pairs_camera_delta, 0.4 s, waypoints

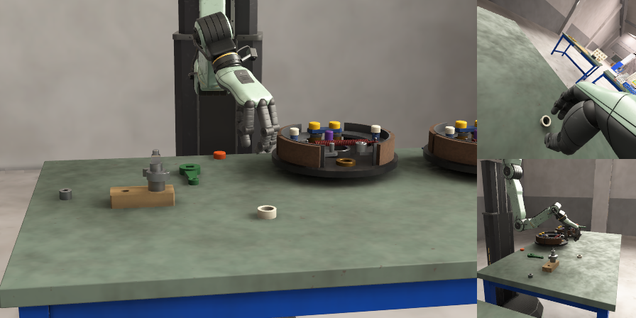R 34 -36 1617, 1 97 26, 59 21 -78, 41, tips 20 26 149, 31 86 150, 8 86 150, -13 48 79. Base. Camera 1349, 0 -97 -26

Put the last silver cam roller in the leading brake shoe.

position x=-152 y=+2 z=-19 rotation rx=+0.2 ry=-4.2 rz=-0.4 grip=+1 thumb thumb_x=+0 thumb_y=+0 thumb_z=+0 index index_x=+0 index_y=+0 index_z=+0 ring ring_x=+0 ring_y=+0 ring_z=+0 | base forward=+0 left=+0 turn_left=+0.0
